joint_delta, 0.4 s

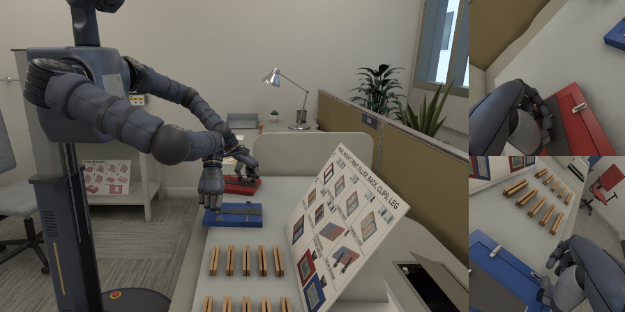R joints 67 11 -99 92 58 -114 167, 440 -72 78, 0 0 -100, 13 -99 0, 6, tips 17 32 106, 18 62 108, 6 43 74, -10 41 66, -21 39 60. L joints 52 57 -85 108 26 -51 66, 509 237 54, 0 0 -100, -99 12 0, 0, tips 17 -38 107, 19 -53 108, 7 -43 73, -9 -40 65, -21 -39 59. Torso joints 726. Base. Camera 600 -990 541, -11 95 -29, 99 11 -1

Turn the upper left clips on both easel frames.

R500500500500500500500501t500500500i500499500m500500500r500500500l501500499 L500500500500499500500507t500507502i499490500m500500501r500500500l500500500 B500500500
